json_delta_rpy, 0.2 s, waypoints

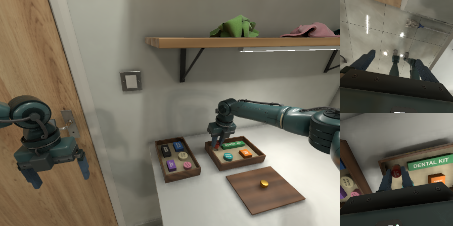R 598 -372 59, 14 0 -99, 0 -100 0, 25. L 457 202 162, -1 0 -100, 0 -100 0, 110. Base. Camera 118 -22 511, 86 -21 -46, -24 -97 0

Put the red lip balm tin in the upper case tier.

{"right": {"position": {"x": -1.8, "y": 0.8, "z": -10.8}, "rotation": {"roll": 0.2, "pitch": -4.1, "yaw": 0.0}, "grip": 0.21}, "left": {"position": {"x": 0.0, "y": -0.2, "z": 0.0}}, "base": {"forward": -0.1, "left": -0.3, "turn_left": 0.0}}
